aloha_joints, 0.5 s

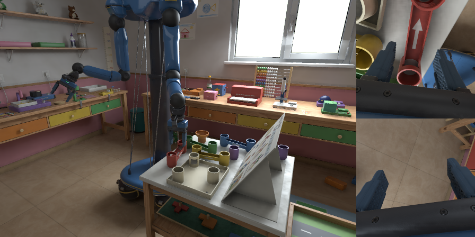R joints 30 -9 117 0 -71 115, 453 -430 254, 53 -31 -79, 42 -72 56, 94. L joints 32 12 72 0 -84 154, 439 441 89, 0 0 -100, 11 -99 0, 60. Torso joints 786. Base. Camera 1299 874 543, -85 -42 -32, -45 89 0
[0.561, 0.208, 1.259, 0.001, -1.465, 2.688, 0.64, 0.522, -0.157, 2.049, -0.001, -1.232, 2.000, 1.00, 0.786, 0.000, 0.000, 0.000]

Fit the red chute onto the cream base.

[0.556, 0.262, 1.065, 0.002, -1.325, 2.692, 0.64, 0.521, -0.156, 2.049, -0.002, -1.232, 2.001, 1.00, 0.786, 0.000, 0.000, 0.000]
